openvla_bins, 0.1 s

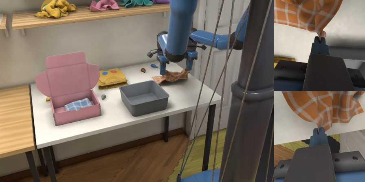R 329 -146 1719, 1 86 51, -37 -47 81, 2. L 155 -113 1649, 2 86 50, 24 49 -84, 2. Base. Camera 1584, -3 -88 -48

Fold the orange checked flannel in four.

131 119 122 131 127 129 0 126 118 120 131 123 126 14 128 128 128
